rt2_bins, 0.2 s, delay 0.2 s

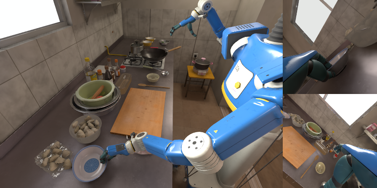R 366 -447 459, 0 0 -100, 100 0 0, 96, tips 15 -37 107, 21 130 107, 4 130 108. L 712 309 34, 54 31 -78, -68 -40 -62, 0, tips 15 -41 124, 21 -52 125, 6 -53 124. Base. Camera 460 636 734, 15 -79 -60, -98 -19 0

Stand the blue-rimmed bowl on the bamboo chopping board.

0 128 128 128 128 128 128 0 128 128 128 128 128 128 128 128 128 123 123 138 138 112 126 255 128 128 128 128 128 128 128 128 128 128 128 128
